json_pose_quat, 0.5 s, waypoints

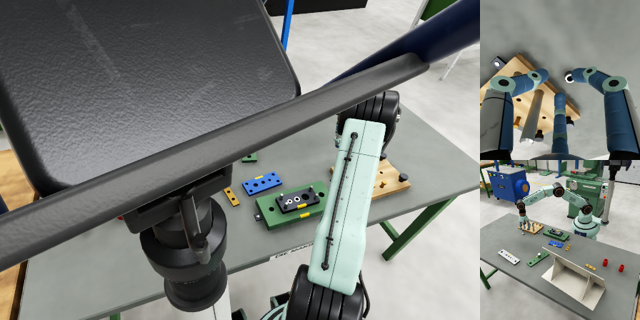R 446 -419 90, 1 0 -100, 38 -93 1, 36, tips 0 -26 147, 23 13 147, -22 13 147. Base. Camera -119 211 759, 64 -25 -73, -33 -94 3
{"arm": {"position": [0.446, -0.419, 0.090], "rotation": [0.002, 0.981, 0.192, 0.003], "gripper": 0.036, "thumb": [0.000, -0.026, 0.147], "index": [0.023, 0.013, 0.147], "middle": [-0.022, 0.013, 0.147]}, "base": [0.000, 0.000, 0.000]}

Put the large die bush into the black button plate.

{"arm": {"position": [0.442, -0.461, 0.051], "rotation": [0.003, 0.976, 0.218, 0.003], "gripper": 0.037, "middle": [-0.023, 0.013, 0.147]}}
